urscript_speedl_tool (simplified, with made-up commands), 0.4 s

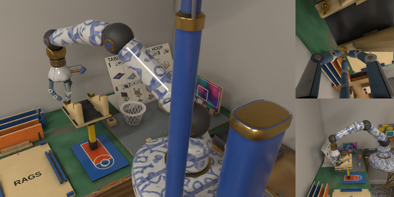R -342 614 994, 1 100 0, -30 0 -96, 22, tips 0 -19 147, 16 10 146, -17 9 147. Base. Camera 1657, 1 53 85, 100 -1 0

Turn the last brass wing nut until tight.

speedl(in_tool([0.001, 0.002, 0.007, 0.00, 0.00, 0.00]), a=5)
rq_move(216)
set_thumb([0.000, 0.000, 0.000])
set_index([0.000, 0.000, 0.000])
set_middle([0.000, 0.000, 0.000])
set_base([0.000, 0.000, 0.000])
